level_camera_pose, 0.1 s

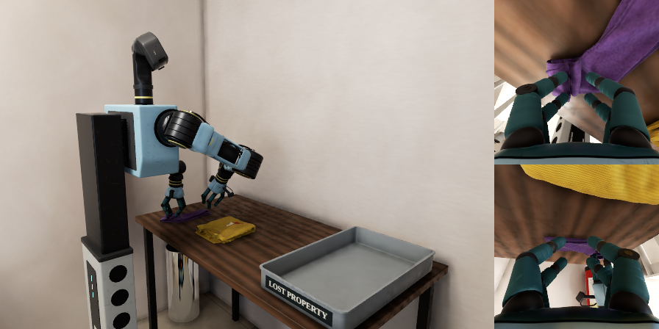R -172 466 1513, -41 87 29, -58 0 -82, 30, tips 18 -23 131, 19 23 131, -19 23 131, -19 -23 131. L -351 523 1535, -11 99 2, 98 12 -18, 25, tips 18 20 131, 19 -21 131, -19 -20 131, -19 20 131. Base. Camera 562, 0 18 98, 100 0 0
R457616628459587529442500418030t500500500i500500500m500500500r500500500 L412631634489599502598512482025t500500500i500500500m500500500r500500500 B500500500

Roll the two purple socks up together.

R457616628459587529442500418029 L412629634495600501598505482025m500499500
